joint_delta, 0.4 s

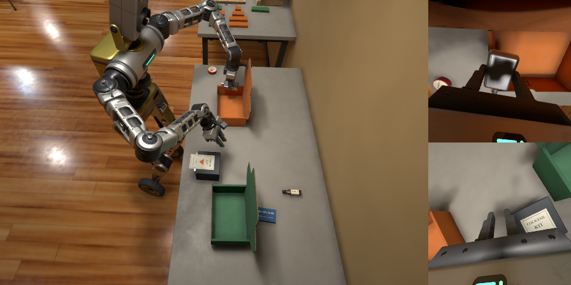R joints 89 37 -107 113 51 -70 87, 485 -120 138, 50 0 -87, 0 -100 0, 22. L joints 83 62 -99 109 81 -77 54, 405 281 107, -1 0 -100, 10 -99 0, 57. Torso joints 437. Base. Camera 640 -732 1117, -16 51 -84, 95 33 1

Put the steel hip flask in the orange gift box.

R502500501502502499500500 L515323521411521468703494 T498 B500500500
